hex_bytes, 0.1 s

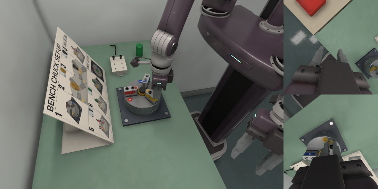R 76 496 414, 1 100 -1, -9 0 -100, 16. L 267 395 131, -22 94 -27, -78 -1 63, 48. Base. Camera 624, 3 77 63, 100 -4 0

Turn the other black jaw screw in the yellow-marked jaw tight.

8057FE8048047EF786D578008008008008008007DA800800800
